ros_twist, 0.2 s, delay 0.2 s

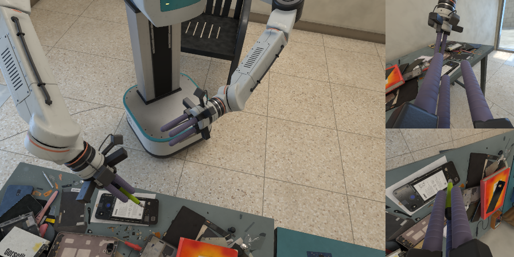R 690 -514 860, 37 34 -87, 12 91 40, 13. L 614 -341 902, 9 -100 0, -100 -9 2, 38. Camera 988 -549 1513, -47 36 -80, 55 84 6

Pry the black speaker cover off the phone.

right_twist: {linear: {x: 0.002, y: 0.004, z: -0.008}, angular: {x: -0.03, y: 0.05, z: 0.00}}
right_gripper: {position: 0.000}
left_twist: {linear: {x: 0.000, y: 0.000, z: 0.000}, angular: {x: 0.00, y: 0.00, z: 0.00}}
left_gripper: {position: 0.038}
